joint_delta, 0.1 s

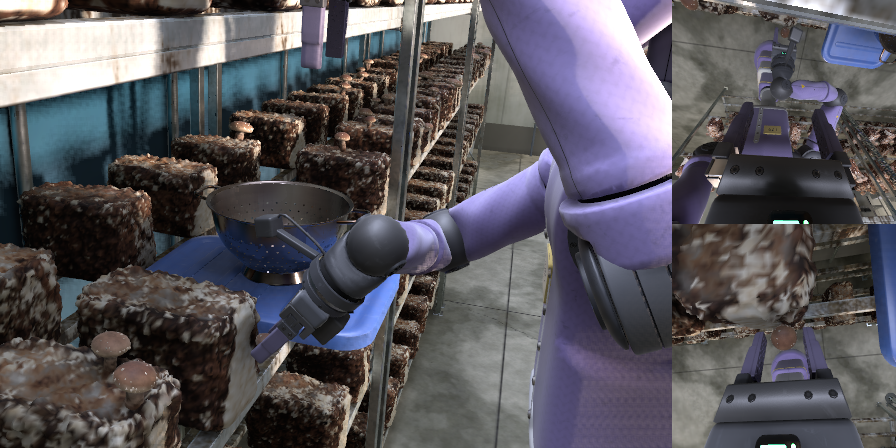R joints 48 26 -67 121 16 -100 72, 381 -53 1192, 64 -1 -77, -1 -100 0, 42. L joints 152 -4 -128 52 -20 101 -135, 332 -39 1522, 3 -5 -100, 1 -100 5, 68. Torso joints 635. Camera 147 588 1578, 24 -91 -33, -96 -27 6

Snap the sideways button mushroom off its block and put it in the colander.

R495502498488494516497500
